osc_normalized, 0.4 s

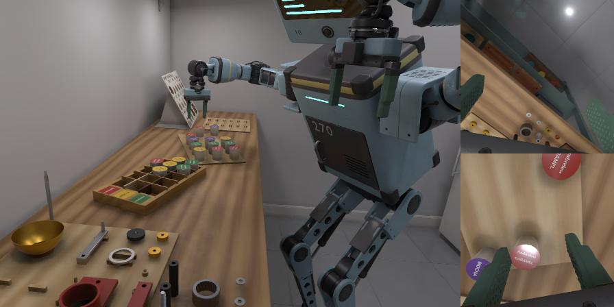R 357 -597 117, 0 0 -100, 99 -11 0, 60. L 385 311 328, 0 0 -100, 0 100 0, 110. Base. Camera 888 750 421, -44 -84 -31, -89 45 5

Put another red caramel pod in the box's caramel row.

[-0.162, -0.200, 0.003, 0.000, 0.000, 0.000, -0.08, 0.000, 0.000, 0.000, 0.000, 0.000, 0.000, -1.00, 0.000, 0.000, 0.000]
